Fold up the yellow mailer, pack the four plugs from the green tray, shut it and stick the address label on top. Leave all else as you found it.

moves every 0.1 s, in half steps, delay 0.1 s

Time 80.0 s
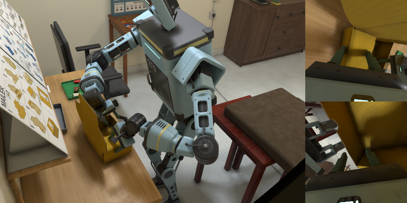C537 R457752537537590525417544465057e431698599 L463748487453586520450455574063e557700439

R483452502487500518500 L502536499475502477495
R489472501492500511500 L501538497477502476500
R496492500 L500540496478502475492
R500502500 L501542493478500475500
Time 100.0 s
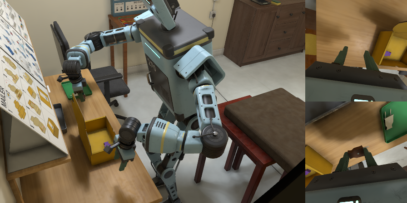C537 R414741567512598514477489597044e422687637 L473738450478597505457486589050e561682433

R584496417500490500500
R586496423500488500500e505496421
R581498421501488502500e506484414
R572496412501488502500e514488403
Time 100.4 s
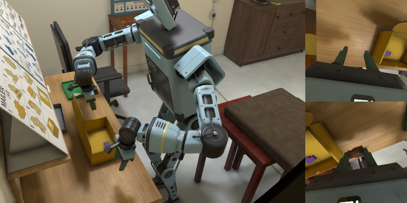C537 R432740549510598516469488594044e422688619 L473738450478597505457486589050e561682433

R561500404500488500500e526498397
R550500396500490500500
R539498391499490503500
R532500399499490503500
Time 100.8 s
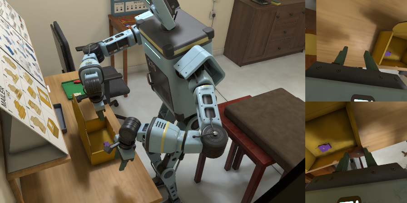C537 R444740527509598518461487591044e427686596 L473738450478597505457486589050e561682432

R519500436498492501500
R505502479
hold
hold
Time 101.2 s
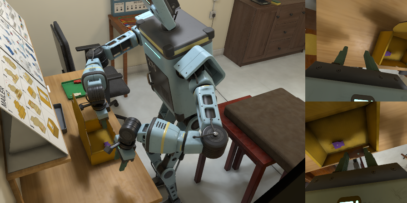C537 R447740515507598517457487590044e435685582 L473738450478597505457486589050e561682432

hold
hold
R497532499
R495566498
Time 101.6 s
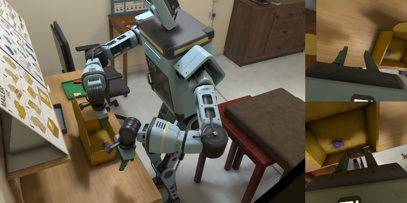C537 R447740516507598517457488590044e434685582 L473738450478597505457486589050e561682432

R496580497
R497574499e515526495
R498556501e512518496
R497536499e507514496
